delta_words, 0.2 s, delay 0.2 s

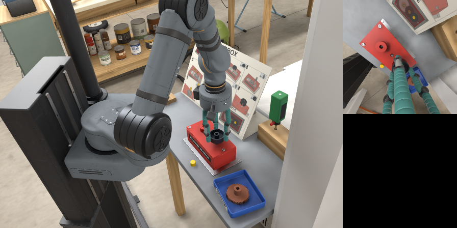R 73 742 752, 0 100 0, 88 0 47, 53. Base. Camera 1722, -7 64 76, 99 11 0

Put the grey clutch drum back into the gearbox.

R left 1 down 26 tipaway 0 close 9 B500500500
